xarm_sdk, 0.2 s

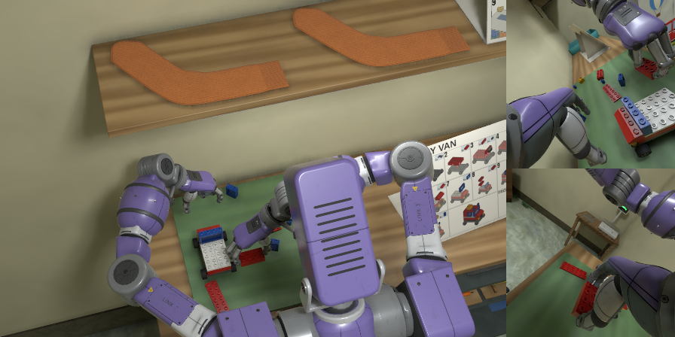R 408 93 883, -1 -1 -100, 0 100 -1, 59, tips 15 9 124, 23 82 125, 6 82 125, -10 42 56. L 587 174 892, 0 0 -100, -10 100 0, 50, tips 15 -2 125, 15 -91 125, 6 -43 74, -10 -40 66. Base. Camera -371 313 2361, 57 -16 -81, -28 -96 0
right.set_servo_cartesian([408.2, 92.8, 883.4, -179.4, -0.6, 179.7])
right.set_gripper_position(520)
right.move_thumb(15.2, 8.5, 124.4)
right.move_index(23.3, 82.1, 125.2)
right.move_middle(6.3, 82.4, 125.5)
right.move_ring(-9.9, 42.1, 55.9)
left.set_servo_cartesian([587.2, 173.9, 892.3, 179.8, -0.2, -174.5])
left.set_gripper_position(442)
left.move_thumb(15.3, -2.4, 124.6)
left.move_index(15.3, -91.3, 125.3)
left.move_middle(6.2, -43.3, 74.1)
left.move_ring(-9.7, -40.2, 65.9)
base.move(0.0, 0.0, 0.0)

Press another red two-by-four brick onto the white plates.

right.set_servo_cartesian([422.0, 143.5, 886.1, -179.4, -0.4, 179.3])
right.set_gripper_position(388)
right.move_thumb(16.2, 23.3, 123.5)
right.move_index(22.7, 74.3, 124.9)
right.move_middle(6.3, 75.0, 124.4)
right.move_ring(-9.9, 41.7, 56.7)
left.set_servo_cartesian([587.1, 174.1, 891.7, 179.8, -0.2, -174.5])
left.move_thumb(15.3, -2.6, 124.6)
left.move_index(15.4, -91.1, 125.3)
left.move_middle(6.3, -43.4, 73.9)
left.move_ring(-9.8, -40.8, 65.2)
